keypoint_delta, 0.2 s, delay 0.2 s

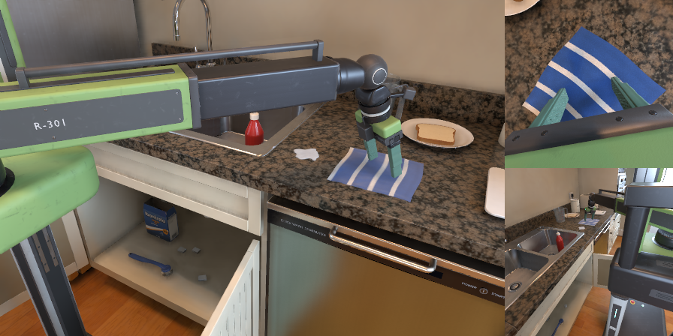R 329 482 843, 32 94 13, 37 0 -93, 81. Camera 1417, 0 51 86, 100 0 0

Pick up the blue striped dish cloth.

R500509500
